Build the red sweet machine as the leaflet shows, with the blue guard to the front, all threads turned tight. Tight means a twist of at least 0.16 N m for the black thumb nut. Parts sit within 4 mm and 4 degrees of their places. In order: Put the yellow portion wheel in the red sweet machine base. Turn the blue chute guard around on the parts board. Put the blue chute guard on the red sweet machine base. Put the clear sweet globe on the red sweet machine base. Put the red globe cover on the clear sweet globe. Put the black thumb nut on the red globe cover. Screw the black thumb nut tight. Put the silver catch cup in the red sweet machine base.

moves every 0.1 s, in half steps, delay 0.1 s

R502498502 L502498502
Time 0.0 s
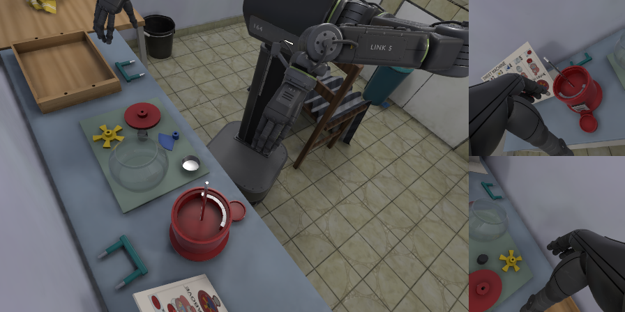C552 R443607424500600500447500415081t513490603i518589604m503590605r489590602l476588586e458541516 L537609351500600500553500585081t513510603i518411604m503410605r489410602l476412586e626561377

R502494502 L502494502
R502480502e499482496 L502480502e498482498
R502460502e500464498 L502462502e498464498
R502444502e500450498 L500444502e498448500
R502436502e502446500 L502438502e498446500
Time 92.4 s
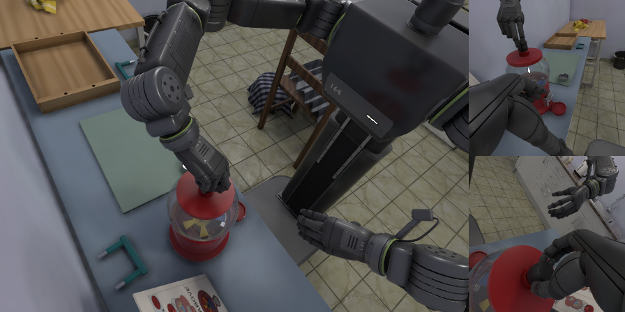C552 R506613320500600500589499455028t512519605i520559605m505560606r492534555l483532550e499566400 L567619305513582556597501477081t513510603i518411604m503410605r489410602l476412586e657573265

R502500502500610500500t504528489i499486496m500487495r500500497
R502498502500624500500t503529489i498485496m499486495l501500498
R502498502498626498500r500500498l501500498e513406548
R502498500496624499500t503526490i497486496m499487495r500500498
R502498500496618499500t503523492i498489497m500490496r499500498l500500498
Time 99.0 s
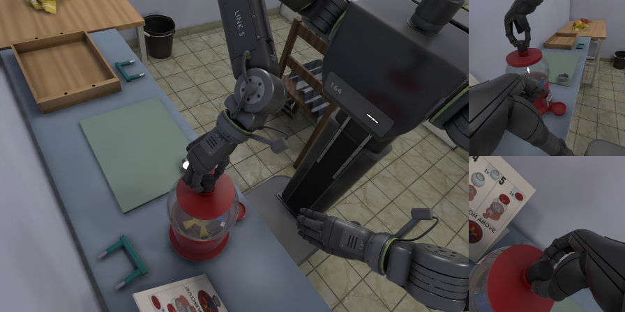C552 R505613319502600500412501452026t512519604i520558605m505558605r492534548l482534543e510536398 L567619305513582556597500477081t513510603i518411604m503410605r489410602l476412586e656572265

R498500500500634502500t504524493i499490498m500491497r500501500e576494391
R500498500500616502500e572500406
R500498500500576502500t504522494i499492498m500493498r500501499
Rt505520495i499493498
Rt505518495i499493498
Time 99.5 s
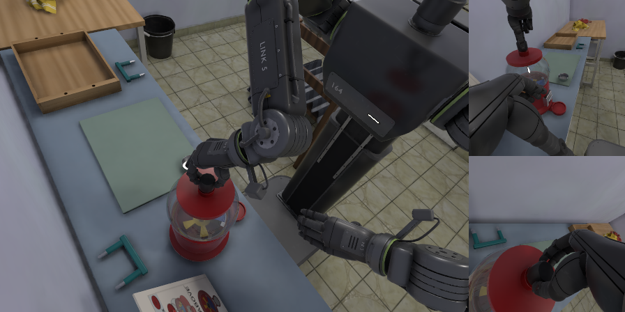C552 R505613319501600499407501536026t511519604i520557605m505557605r492535547l482535543e523534379 L567619304513582556597501477081t513510603i518411604m503410605r489410602l476412586e656572265

R498498502500504502500t506516496i499494498m500494498
Rt506515497i500495499
hold
Rt504514497m500495498
R498498500502498500500t502506499i499498499m500498499
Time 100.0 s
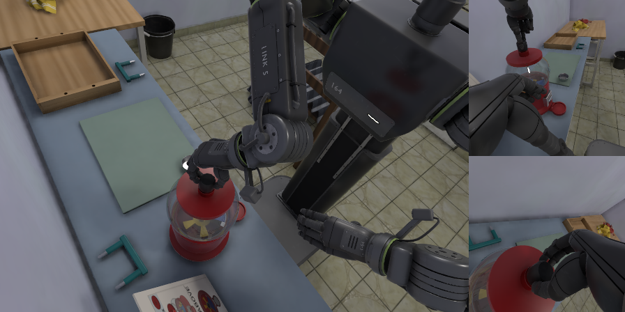C552 R505613319500600499409500541026t512519605i520558605m505557605r492536547l482535543e524534378 L567619305513582556597501477081t513510603i518411604m503410605r489410602l476412586e656572265

R498498500502494500500t500499500i499500500m500501500
R498500500500462500500t500499500i500501500m500501500
R500500500500420500500t500499500i500502500m500502500
R503500504500388500500t501499500i500503500m500502500e447490579
R505498505500372500500t500497500i500505500m500504500e417520602
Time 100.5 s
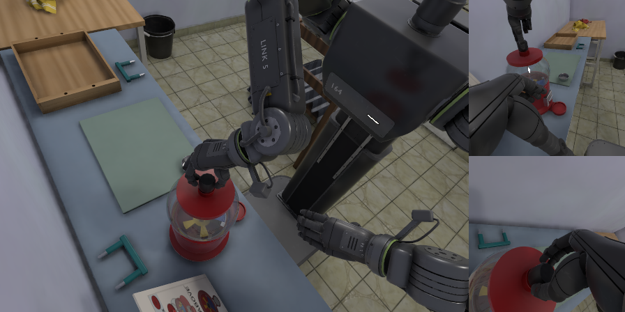C552 R505613319500600500401500515031t511516605i519559605m505559605r492536547l482535543e522533381 L567620304513582556597501477081t513510603i518411604m503410605r489410602l476412586e656572265

R505498505498368500500t500496500i500503500
R503498504498368500500t500497500m500503500r500500501l500500501
R503498504498368500500t501500500i500501500r500500503l500500502
R503498504498366500500t501502500r500499503l500499502
R503498504498370500500r500498505l501498505
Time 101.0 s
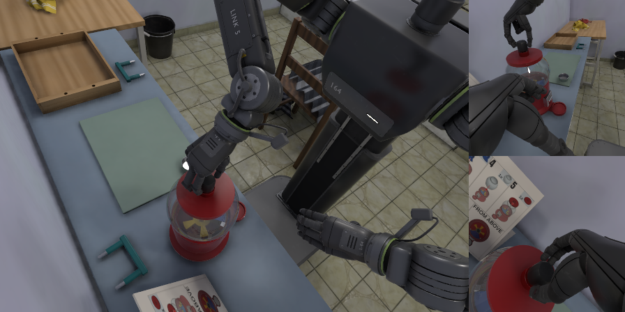C552 R506613319501600501431501427038t512513605i519563605m505564605r492536549l482535544e508537402 L567619305513582556597501477081t513510603i518411604m503410605r489410602l476412586e656572265

R499498504496376501500r500499503e468544557
R499498504496382501500r500500503l500500503
R498496502496382499500r500500502l500500502
R498498502498380498500
R499498504497374496500r500500502
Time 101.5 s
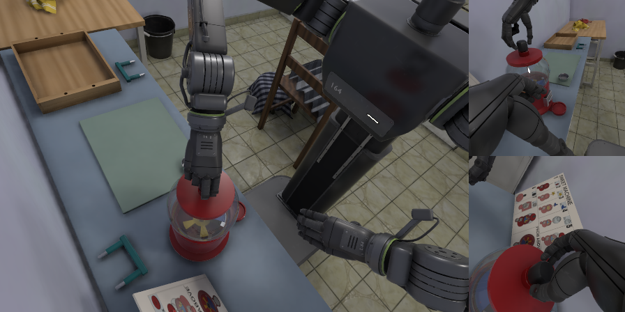C552 R506613319499600501514502401037t512514605i519564605m505564605r492534554l482533549e499549414 L567619305513582556597501477081t513510603i518411604m503410605r489410602l476412586e656572265

R501498504497368496500e492592447
R503498504497366496500r500500501
R505498503497380496500e518536409
R505498503497420496500
R505498503
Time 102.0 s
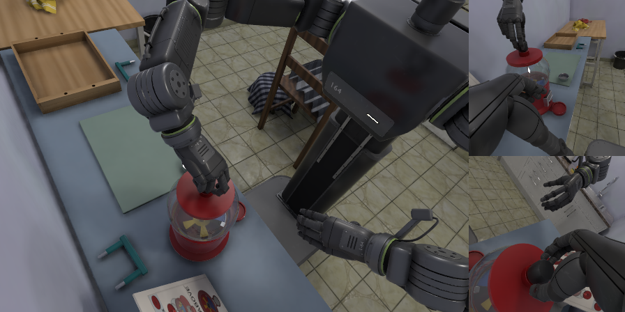C552 R505613320499600500586500450037t512514605i519564605m505564605r492534555l482533550e498566403 L567619304513582556597500477081t513510603i518411604m503410605r489410602l476412586e656572265

hold
hold
hold
R500500502502502500500t501503500i501499500m500498500
R500500502502506500500t501506500i501495500m500495500
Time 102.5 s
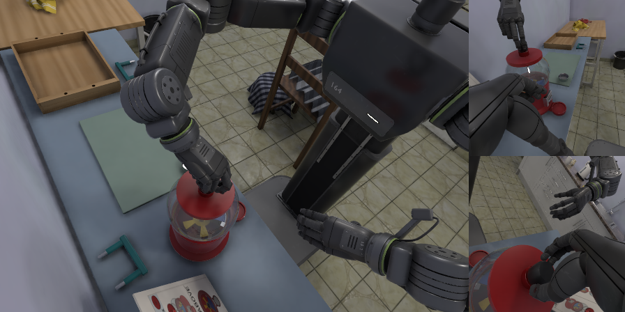C552 R506613320500600499591500459037t512514605i519564605m505564605r492534555l482533550e499567399 L567619305513582556597500477081t513510603i518411604m503410605r489410602l476412586e656572265

R500498502500506500500i500495500
R501498504500514500500t500505500i500495500m500495500
R503498504500548500500t500507499i499498500m500498499e491486538
R502500502500588500500t501519495i499493498m500492497r500500498l500500499
R500498502500616500500t503530489i498488496m500487494l501500498e490448579
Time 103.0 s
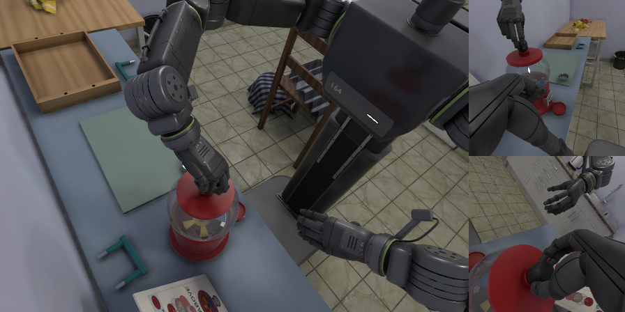C552 R506613319500600500583500444028t512519605i520559605m505559605r492534555l482533550e498566401 L567620304513582556597500477081t513510603i518411604m503410605r489410602l476412586e656572265

R500498502498626498500t504528489r500500498
R502496502496626499500t504527490i499487496m500486495r500500498l501500498e518398542
R504496499496622499500t503526491r500500498l500500498
R502496500498616498500t502525492i498487497m499487496r500500498l500500498
R502496502498610498500t502523493i498490498m499489497r500500498l500500498e556392461
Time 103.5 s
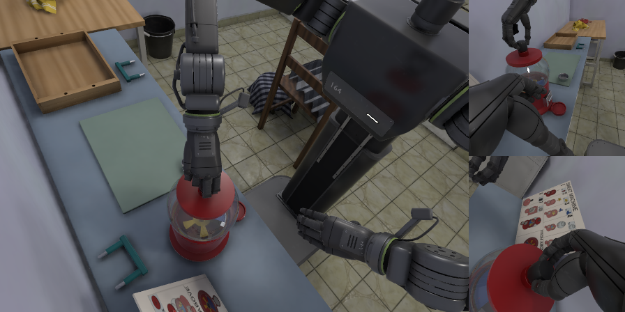C552 R505614319499600501507501400025t512520605i521558605m506558605r492534552l483533547e499549413 L567619305513582556597500477081t513510603i518411604m503410605r489410602l476412586e656572265

R502498502498610498500t503520494i498492498m499491497r500500498e532452464
R500498500498618500500t503516496i499493499m500492498r500500498l500501498e515492457
R498498498498626500500t504513497i499494499m500493498r500500498
R498496498498632502500t504512497i499495499e531492415
R498498498498634502500t502511497r499501498l500501499
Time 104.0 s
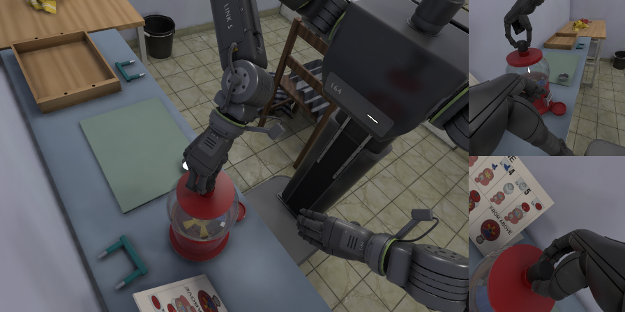C552 R505614319502600500430501429026t513520605i520558605m505559605r492534549l482534544e507537405 L567619305513582556597500477081t513510603i518411604m503410605r489410602l476412586e656572265

R498498500500634502500m500495498e556490394
R498498500502632502500t502515497m500494498e564494393
R498498502502632502500t503522494i499493498m499492497r500501499e576494393
R500496502502616502500t504527492i499492498m499491497e570500406
R500496502500578502500
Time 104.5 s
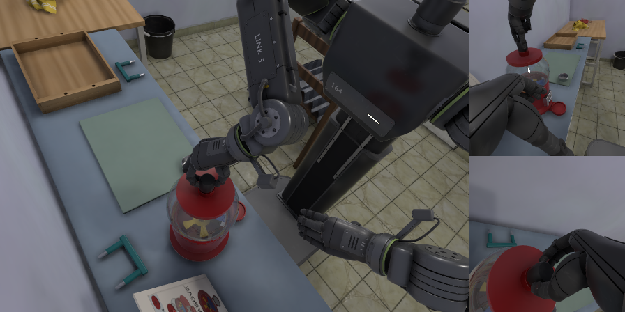C552 R505614319501600499402501517026t512518605i519556605m505557605r491535547l482534543e518534385 L567619304513582556597501477081t513510603i518411604m503410605r489410602l476412586e656572265

Rt504525493r500501500l500501500
Rt505522494i500494498m500492497
Rt505519495i500495499m500493498
R500498502t505516496i500497499m500495498
Rt504513497i499498499m500496498
